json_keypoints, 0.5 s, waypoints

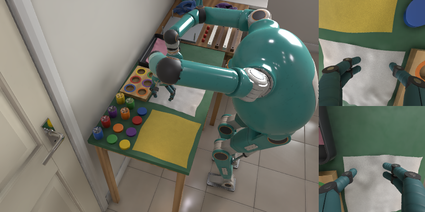R 430 -27 36, -19 0 -98, -98 -1 19, 59, tips 0 -44 147, 12 33 147, -12 33 147. L 443 149 35, -18 0 -98, 98 -1 -18, 65, tips 0 49 147, 12 -33 146, -12 -33 147. Base. Camera 180 1010 1009, 21 -62 -76, -94 -33 1
{"right": {"points": [452.1, -27.2, 153.5, 468.7, -26.5, 28.2, 390.8, -27.0, 43.0], "thumb": [0.0, -43.7, 146.5], "index": [11.5, 32.6, 146.8], "middle": [-11.5, 33.0, 146.6]}, "left": {"points": [464.9, 149.4, 152.4, 484.5, 148.9, 26.6, 400.9, 149.4, 42.4], "thumb": [0.0, 49.3, 146.7], "index": [11.5, -32.9, 146.3], "middle": [-11.5, -32.7, 146.6]}, "base": [0.0, 0.0, 0.000]}

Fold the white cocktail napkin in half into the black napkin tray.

{"right": {"points": [407.7, -17.0, 163.9, 433.7, -16.4, 41.5, 363.0, -16.8, 47.0], "thumb": [0.0, -35.2, 145.6], "index": [11.5, 32.9, 146.8], "middle": [-11.5, 33.3, 146.6]}, "left": {"points": [419.3, 144.3, 162.5, 445.0, 144.0, 40.1, 375.0, 144.3, 45.6], "thumb": [0.0, 34.1, 145.5], "index": [11.5, -32.4, 146.6], "middle": [-11.5, -33.1, 146.7]}, "base": [-0.3, 0.0, 0.000]}
